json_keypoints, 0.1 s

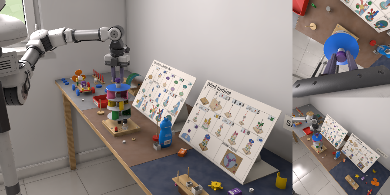R 719 -103 251, 0 0 -100, 42 -91 0, 29. Base. Camera -275 -1141 698, 71 61 -35, 65 -76 0
{"arm": {"points": [719.3, -102.9, 371.3, 708.7, -81.0, 251.2, 729.2, -125.6, 251.3]}, "base": [0.0, 0.0, 0.000]}

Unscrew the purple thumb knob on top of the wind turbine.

{"arm": {"points": [718.6, -102.6, 371.3, 700.6, -91.1, 251.3, 736.6, -114.8, 251.3]}, "base": [0.0, 0.1, 0.000]}
